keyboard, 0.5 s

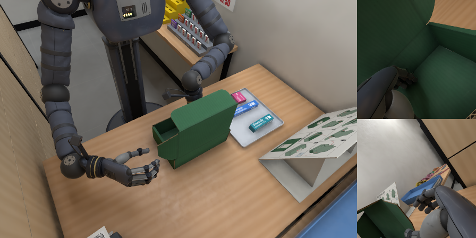R -62 574 297, 84 14 53, 55 -27 -79, 46, tips 15 17 124, 21 77 125, 4 77 125, -13 78 121, -28 80 110. L 89 717 474, 1 100 -1, -33 1 94, 86, tips 15 3 124, 21 -96 125, 4 -101 125, -13 -96 122, -27 -97 106. Base. Camera 734, 3 79 61, 100 -4 0

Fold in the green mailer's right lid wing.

R> d37 f17 s42 k3 q2 j13 z7 thumb 0 -3 0 index 0 2 0 middle 0 2 0 ring 0 2 0 little 0 2 0 L> z2 middle -1 4 0
